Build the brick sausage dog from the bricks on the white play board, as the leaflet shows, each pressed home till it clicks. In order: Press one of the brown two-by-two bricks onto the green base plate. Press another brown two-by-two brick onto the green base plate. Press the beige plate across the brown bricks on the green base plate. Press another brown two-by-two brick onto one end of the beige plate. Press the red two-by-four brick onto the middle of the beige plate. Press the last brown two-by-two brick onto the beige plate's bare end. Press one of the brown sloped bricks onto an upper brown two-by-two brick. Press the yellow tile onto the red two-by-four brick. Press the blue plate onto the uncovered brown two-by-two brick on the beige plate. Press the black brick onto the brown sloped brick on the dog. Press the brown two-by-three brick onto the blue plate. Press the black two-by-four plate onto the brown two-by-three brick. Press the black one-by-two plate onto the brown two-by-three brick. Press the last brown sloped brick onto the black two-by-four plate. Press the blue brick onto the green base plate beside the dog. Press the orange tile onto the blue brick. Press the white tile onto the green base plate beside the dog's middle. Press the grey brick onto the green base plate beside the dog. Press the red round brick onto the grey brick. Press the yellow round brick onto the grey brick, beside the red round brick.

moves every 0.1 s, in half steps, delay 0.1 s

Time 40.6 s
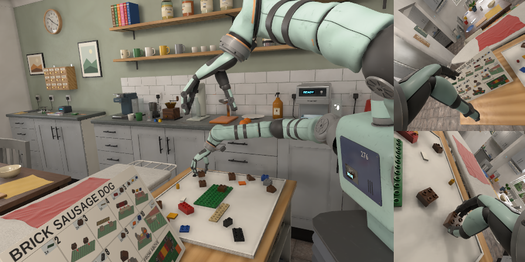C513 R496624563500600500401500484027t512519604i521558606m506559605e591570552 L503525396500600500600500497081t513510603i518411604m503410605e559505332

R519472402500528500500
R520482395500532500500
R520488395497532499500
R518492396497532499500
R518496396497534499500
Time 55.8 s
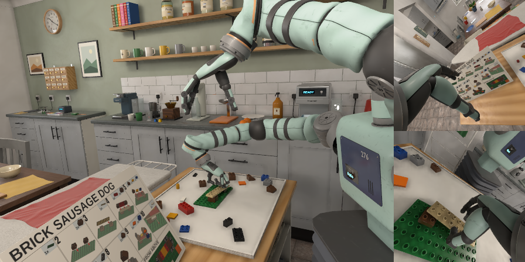C513 R513625514506598516578506438024t513514591i513565591m505537563e560571535 L503525396500600500600500497081t513510603i518411604m503410605e559505332

R503516498
R502512499t500503500i500497500
R502508499t501505500i501495500
hold
R503500498t500503500i500495500
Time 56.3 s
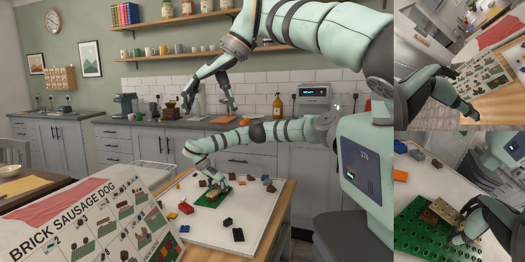C513 R513629514506598516578506438019t514518591i514561591m505537563e560573534 L503525396500600500600500497081t513510603i518411604m503410605e559505332

Ri500495500
Rt499497500i500499500
R501496497t500500499i500498499m500500499
Rt500502499i500498499m500500497
hold
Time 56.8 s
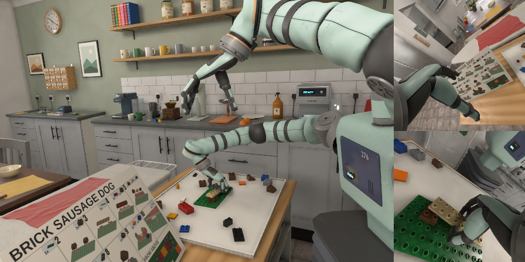C513 R513629514506598516578506438018t514517590i514558591m505537562e560574534 L503525396500600500600500497081t513510603i518411604m503410605e559505332

Rt501504499i501496499m500500497
Rm500500497
hold
Rm500500497
hold
hold
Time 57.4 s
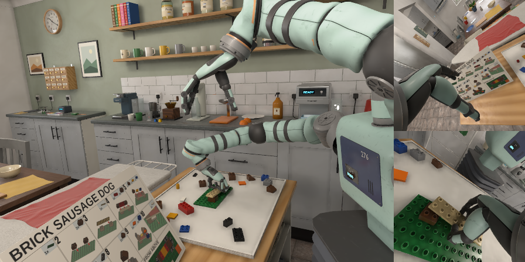C513 R513629514506598516578506438016t514519590i515558591m505537556e560574534 L503525396500600500600500497081t513510603i518411604m503410605e559505332

R503490498i500495499m500500498
R503484498
R503482501504494500500
R502480503507488501500
R499482503508482502500
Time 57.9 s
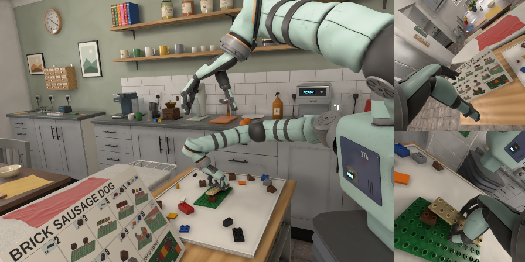C513 R513625514505598519581508442016t515519591i514558591m505537555e559571534 L503525396500600500600500497081t513510603i518411604m503410605e559505332

R500484504511480503500
R500488504510484501500e493484495
R502492503507488501500e493486495
R503496501504492503500e494494497
R502496499
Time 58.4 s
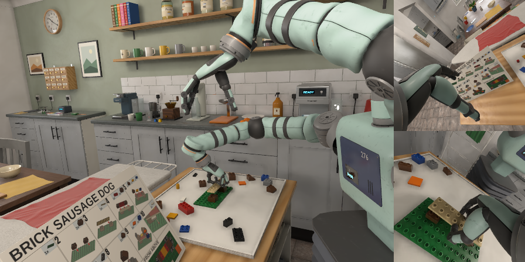C513 R512624516499596526588513454016t515519591i514558591m505537555e558568534 L503525396500600500600500497081t513510603i518411604m503410605e559505332

R502496499500500500500
hold
R503498496
R503504496499498503500
R502512499498496505500
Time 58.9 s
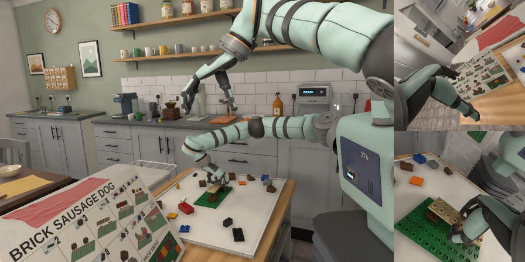C513 R512624516499596526588514455016t515519591i514558591m505537555e558568534 L503525396500600500600500497081t513510603i518411604m503410605e559505332

R503516501
R502518499
R503514498
R503506498501500502500
R503500498
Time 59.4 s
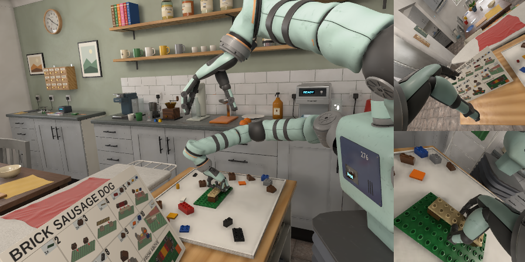C513 R512629516496597526588515456016t515519591i514558591m505537555e559571534 L503525396500600500600500497081t513510603i518411604m503410605e559505332

R505498497
R504498500
R502498503
R499498503
R497498499
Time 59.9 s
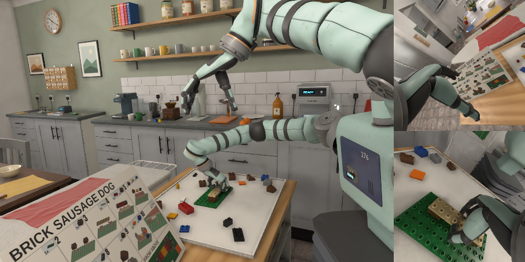C513 R512629516496596526588515456016t515519591i514558591m505537555e559572534 L503525396500600500600500497081t513510603i518411604m503410605e559505332

R498498497
R502498495t499502499m500501500
R503500496
R504500500
R504502500
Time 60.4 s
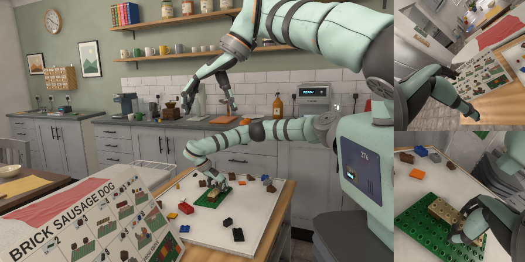C513 R512629516496596526588515456016t515519591i514558591m505538554e559572534 L503525396500600500600500497081t513510603i518411604m503410605e559505332

hold
R502504499
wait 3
R503498498t499501500i500498500
R503496498t499500500i500499500
Rt500499500i500501500
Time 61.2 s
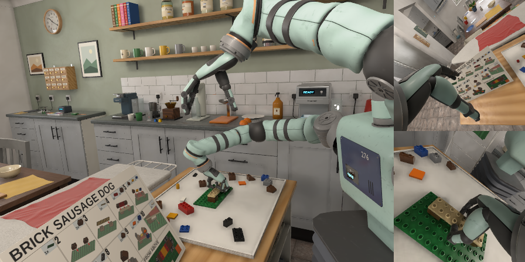C513 R512629516496596526588515456017t515519591i514558591m505538554e559572534 L503525396500600500600500497081t513510603i518411604m503410605e559505332

R502496499t500498500i500502500
R502492499t500497500i500503500
R502488499t500497500
R502482499t500499500i500503500m500500502
R503478498t499504499i500497500m500499508
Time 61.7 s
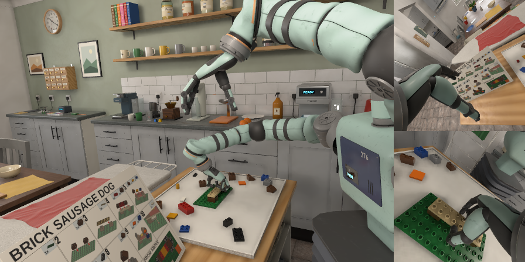C513 R512628516496596526588515456021t515515591i514561591m505538555e559571534 L503525396500600500600500497081t513510603i518411604m503410605e559505332

R503480498497500499500t499506499i500495500
R501488497495500498500
R501494497490500499500t500504500i500495500
R499498498483498498500i500495500
R499500498477498497500i501495500
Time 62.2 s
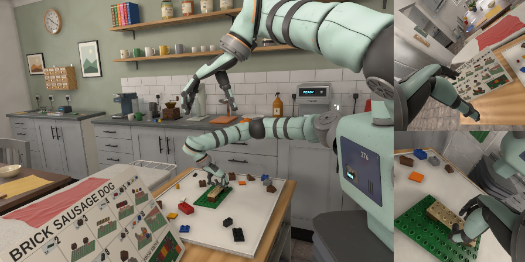C513 R512625515497598518589510455011t514522590i514555592m505536562e559569535 L503525396500600500600500497081t513510603i518411604m503410605e559505332

R500500500476498497500t501502500i501495500
R502498499480498497500t501503500i501495500
R502498499490500499500t500504500i500495500e493496495
R502500499496502500500t500504500i500495500
R502500499496500500500t500504500i500495500
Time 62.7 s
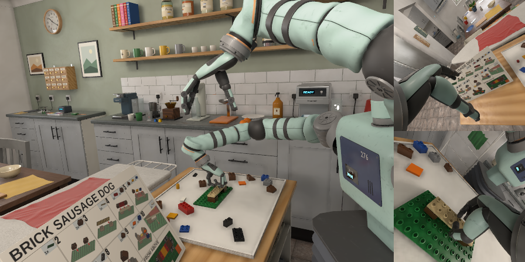C513 R511626515499600503589502455004t515526590i515548592m505536562e559570535 L503525396500600500600500497081t513510603i518411604m503410605e559505332

Rt500503500i501495500
R502498499t500503500
Rt500504500
Rt500504500
R503494498t500505500
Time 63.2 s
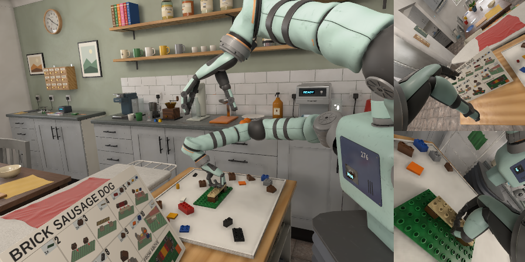C513 R511626515500600502589501455000t515531591i516543592m505537562e559570535 L503525396500600500600500497081t513510603i518411604m503410605e559505332

R502484499502502503500t500505500
R502484499t500505500
Rt500502498i500497498
R502496499t501505496i501493496m500500498
Rt502508495i502490494m500500497
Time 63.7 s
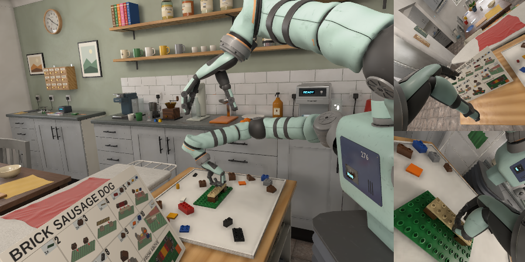C513 R511624515498600503589503455000t514534590i516543592m505537562e560569535 L503525396500600500600500497081t513510603i518411604m503410605e559505332

Rt502509495i502491494
Rm500500497
R502490499501500502500m500500497
R502488499e497486499
Rm500500497
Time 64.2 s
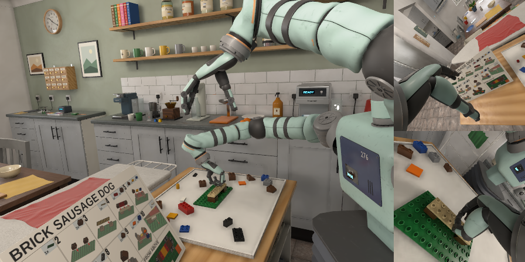C513 R511623516498600503589504455000t515534590i516542591m505537557e560567536 L503525396500600500600500497081t513510603i518411604m503410605e559505332

hold
Rm500500498
Rm500500498
R503498498m500500498
R503504496505500497500m500501498
R502512495511500496500
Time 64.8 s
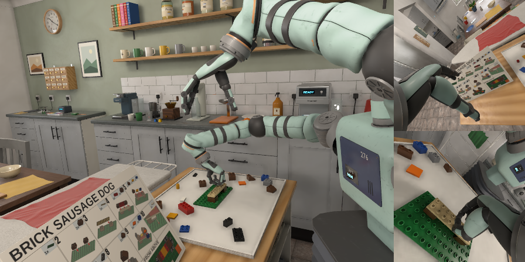C513 R511624515498600505589503455000t515534590i516542591m506537553e559567535 L503525396500600500600500497081t513510603i518411604m503410605e559505332

R502514495
R503510498
R503508498
R503508498
R503512498
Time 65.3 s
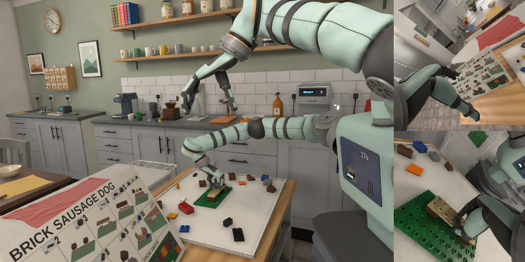C513 R511627515499600508589504455000t515534590i516542591m505538553e558569534 L503525396500600500600500497081t513510603i518411604m503410605e559505332

R502518499
R502520499
R502522499
R502526499
R500528500
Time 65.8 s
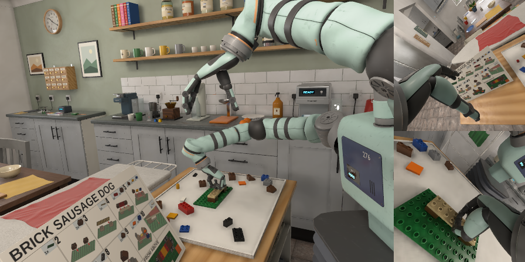C513 R511628515498600508589505455000t515533588i516542589m505538553e558570534 L504525396500600500600500497081t513510603i518411604m503410605e559505332

R501530502t501509497
hold
R501528502i501492498
hold
R501524502i501492498
R502512499501500497500
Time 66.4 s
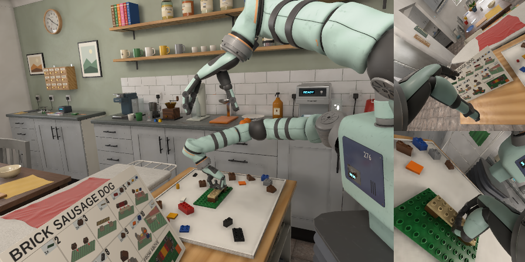C513 R511628515498600508589506455000t515533588i517542589m505538553e558570534 L504525395500600500600500497081t513510603i518411604m503410605e559505332

R502496499500500500500
R502486499t500506499i500497499m500500502
R503478501500506500500t500499500i499505500m500500505
R500472509500524500500t500494501i499510501m500499509
R497472515498542501500t500493501i499509501
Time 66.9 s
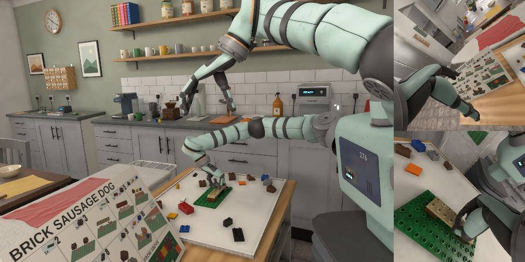C513 R511625516498600508585506448000t515532590i516546591m506537558e560567536 L503525396500600500600500497081t513510603i518411604m503410605e559505332

R493480520497556499500
R490484526497564499500
R486488528498566501500t500499500
R486490528498568501500
R490490526498568501500
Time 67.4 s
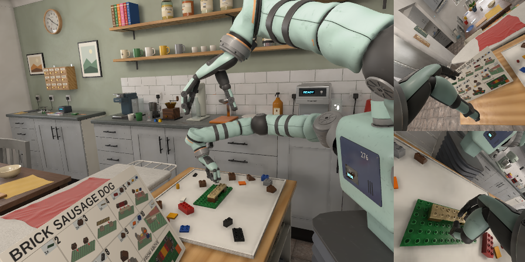C513 R507621523503600506541504409005t515527591i515551592m505537562e565566540 L503525396500600500600500497081t513510603i518411604m503410605e559505332

R491490525497568504500
R490490526497568504500
R488492527499566503500
R489494529499566503500
R490494526499568503500e538480520
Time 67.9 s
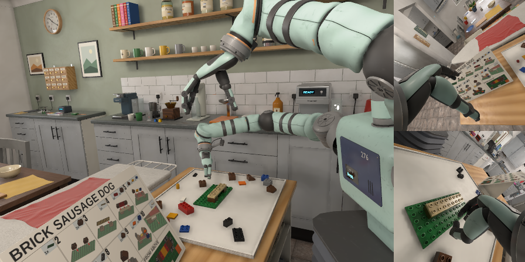C513 R504619531504600502478503403005t515527591i515551592m505537562e576563547 L503525396500600500600500497081t513510603i518411604m503410605e559505332

R490494526499568503500
R490494526500566504500
R491494525500568504500
R491496525500568504500
R489496525502568503500
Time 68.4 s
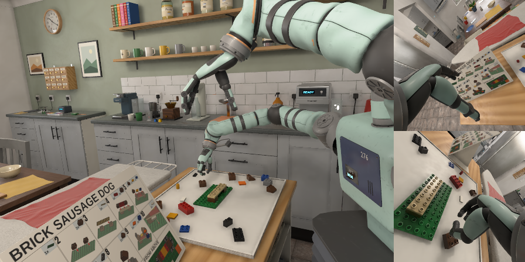C513 R500619539502600500423502436005t515527591i515551592m505537562e586557551 L503525396500600500600500497081t513510603i518411604m503410605e559505332

R489498525502566503500
R489500522502560503500
R492502518501550502500
R497502511501536502500
R497502504501522502500
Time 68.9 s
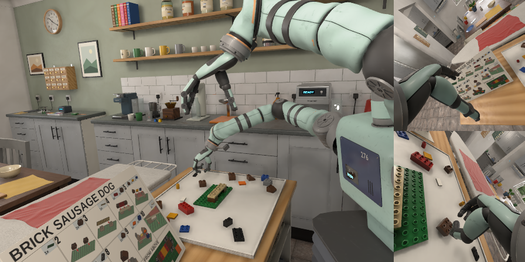C513 R497620545501600499402501480005t515527591i515551592m505537562e589553551 L503525396500600500600500497081t513510603i518411604m503410605e559505332

R500500500501510502500
R502498499
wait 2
Ri500501500
Rt500497503i499505505m500500504
Rt500488511i500516512m499504519
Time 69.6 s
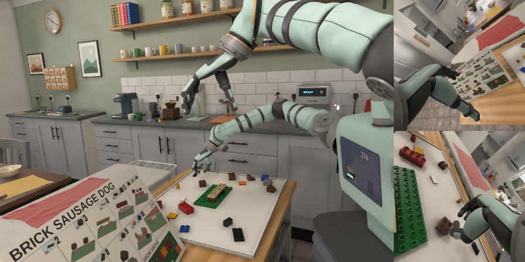C513 R497620545500600500401500487006t515526591i515553593m505537563e589552551 L503525396500600500600500497081t513510603i518411604m503410605e559505332

Rt500477514i502528513m498524537
Rt499470510i503530507m498544537
Rt499474503i504519502m499545524
Rt498484498i504508499m502533507
Rt499493498i503504499m502516500
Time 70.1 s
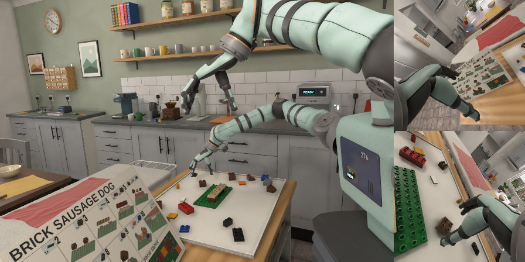C513 R497620545500600500401500487080t514492604i518586605m504582606e589552551 L503525396500600500600500497081t513510603i518411604m503410605e559505332

hold
Rm501503500
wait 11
Rt500507501i500495501m500498500
R502500499t500513501i500489501m500492500
Rt500516501i500486501m500488500
R503502498502502499500t500513500i500488500m500488500
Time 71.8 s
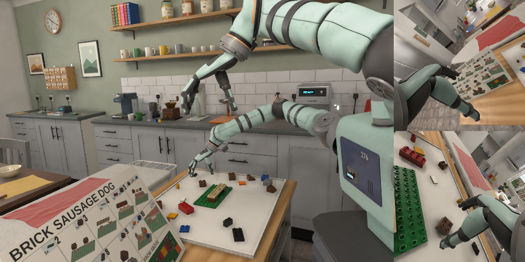C513 R497621545500600500401500487072t513498604i520581605m505585605e589553551 L503525396500600500600500497081t513510603i518411604m503410605e559505332

R503508498t500506500i500491500m500488500
R502514499t500504500i500496500m500495500e490504499
R502520499i500497500m500495500e492506498
R502524499t500505500i500499500m500499500e492510498
R503524498t500510500i500497500m500497500
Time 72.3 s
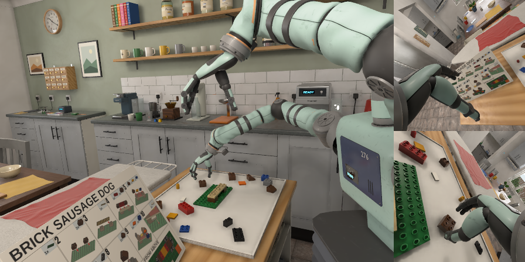C513 R497624546500600500401500487051t513508604i520571605m505573605e588553551 L503525396500600500600500497081t513510603i518411604m503410605e559505332

R501518497t500504500i500496500m500496500
R501514497t500504500i500495500m500495500
R503508498t499503500i500495500m500495500
Ri500495500m500495500
Rt500503500i500495500m500495500
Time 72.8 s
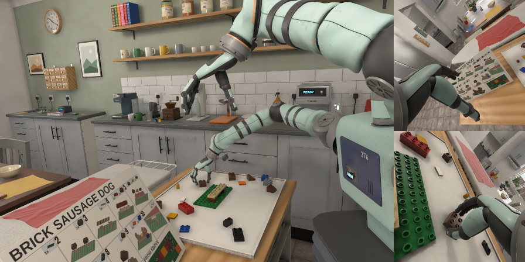C513 R497631546501600500401501488037t513516604i520564606m505567605e586556551 L503525396500600500600500497081t513510603i518411604m503410605e559505332

Rt500503500i500494500m500495500
R501496497t500504500i500494500m500495500
Rt500504500i500494500m500495500
Rt500499500i500500499m500495500
Rt500502499i500497499m500499499
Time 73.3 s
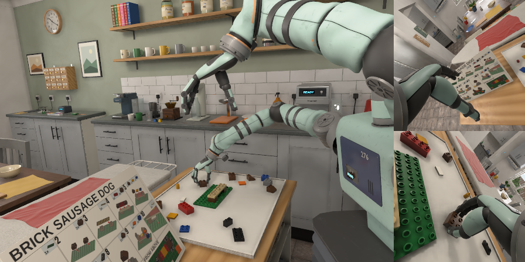C513 R497630545500600500401501488029t512518605i520559606m505560606e586556551 L503525396500600500600500497081t513510603i518411604m503410605e559505332

Rt501509498i499495499m500497499
R502494499t502517497i499492499m500495498
R503484498t502519496i499491498m500493498
R504472495500498500500t502517496
R511460487500486500500i499489497m500492497
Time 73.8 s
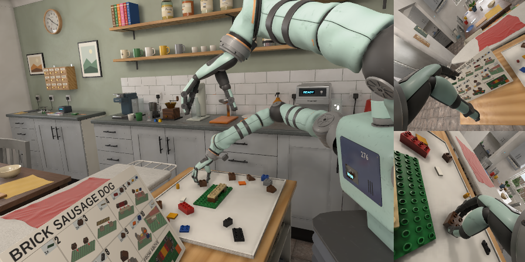C513 R497629546501600500401501487027t513519605i520558606m505559605e587555551 L503525396500600500600500497081t513510603i518411604m503410605e559505332

R521454477500472500500
R531456469500460500500
R540466464500450500500
R542476461498444501500
R541482459497442499500
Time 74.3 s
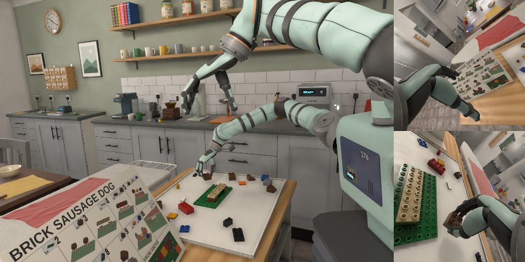C513 R504619539500600501411500455027t513519605i521558605m506559605e593551552 L503525396500600500600500497081t513510603i518411604m503410605e559505332

R543486458499442498500
R541490459499444498500
R539494462497450499500
R534500467497456499500
R524502477500468500500
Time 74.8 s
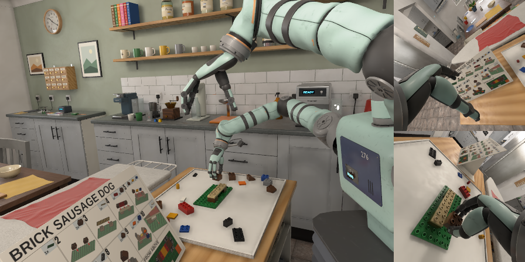C513 R515617528500600500444500417027t513519605i521558605m506559605e595551553 L503525396500600500600500497081t513510603i518411604m503410605e559505332

R516506487500482500500
R510504492499492498500
R504498495
hold
hold
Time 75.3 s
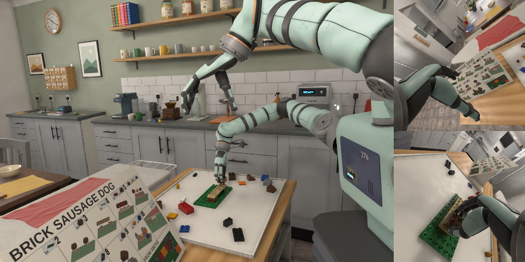C513 R517619526500600500454500411027t513519605i521558605m506559605e594552553 L503525396500600500600500497081t513510603i518411604m503410605e559505332

R499500498501504497500
R498504497501508493500
R498508497
R501508497499504498500
R503506498
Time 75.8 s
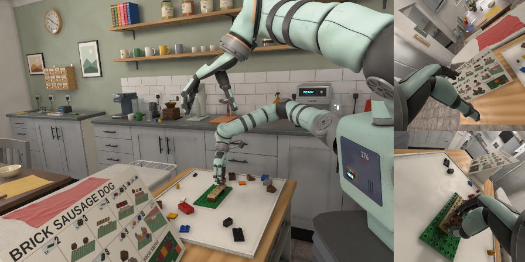C513 R516620526503600500451502413027t513519605i521558605m506559605e593553552 L503525396500600500600500497081t513510603i518411604m503410605e559505332

R503504498
R502500499
R503498501
R502498499
R499498498
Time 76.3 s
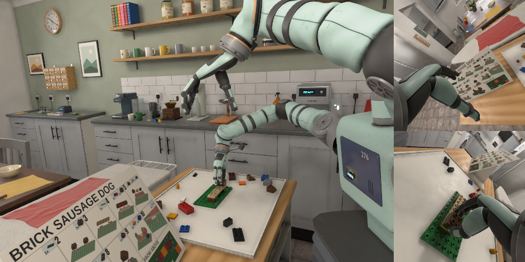C513 R517622526504600500450501413027t513519605i521558605m506559605e593553552 L503525396500600500600500497081t513510603i518411604m503410605e559505332

R500496496
R502496495
R504498495
R505498497
Rt502518495m499493498
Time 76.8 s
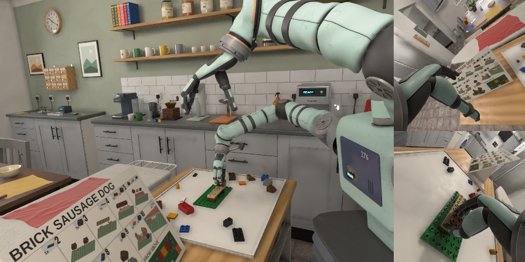C513 R517622526504600500450501413027t513519605i521558605m506558605e593553552 L503525396500600500600500497081t513510603i518411604m503410605e559505332

R500498500
R500504500
R502508499
R502514499
R502516499
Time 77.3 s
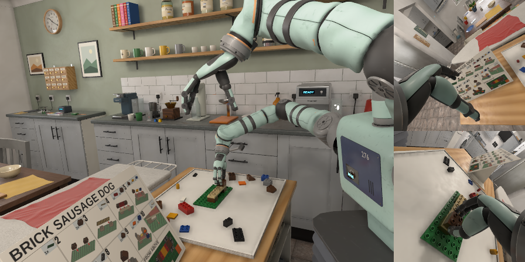C513 R517623526503600500450501413027t513519604i521558605m505559605e592554552 L503525396500600500600500497081t513510603i518411604m503410605e559505332

R502512499
hold
hold
hold
R502502499t501509498i499496499m500497499
R502496499t499500500i500499500m500499500
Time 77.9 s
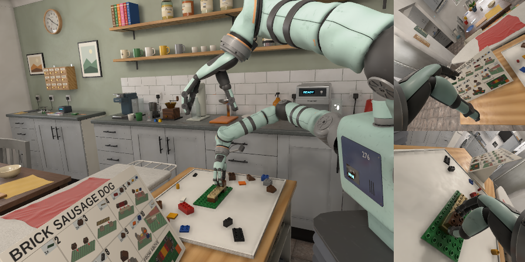C513 R517623526503600500450501413027t512518604i521557605m505558604e592555552 L503525396500600500600500497081t513510603i518411604m503410605e559505332

R502496499t500499500i500501500m500501500
R502494499501500502500t500499500i500502500m500502500
R503484498t500499500i500502500m500503500
R502472495t500501500i500500499m500500499
R485462481500506500500t500495500i500507500m500505500e488488495
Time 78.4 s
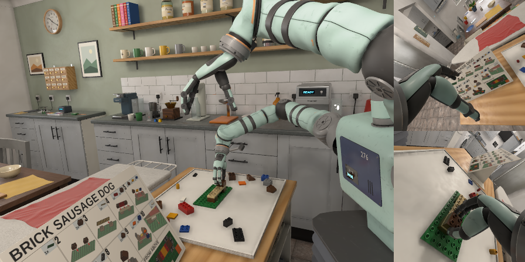C513 R516620525503600500450501413032t512516604i521559605m505561604e593553552 L503525396500600500600500497081t513510603i518411604m503410605e559505332

R467460466500512500500t500493500i500510500m500508501
R448472447501518502500m500508501
R433488432501524502500
R428496428499526503500i499502500m500502500
R429502425500526504500
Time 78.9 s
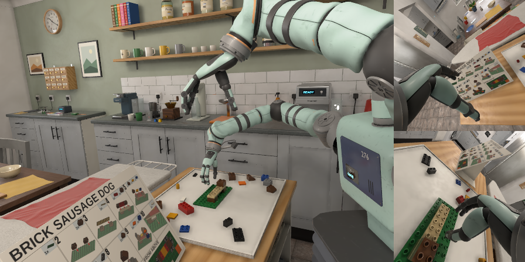C513 R501615511503600500435502424047t512509604i520569605m505569605e582555549 L503525396500600500600500497081t513510603i518411604m503410605e559505332

R429504425500526504500
R430508427502526503500
R436510435502524503500
R446510443502520503500e442510461
R464510460500514504500e458506471
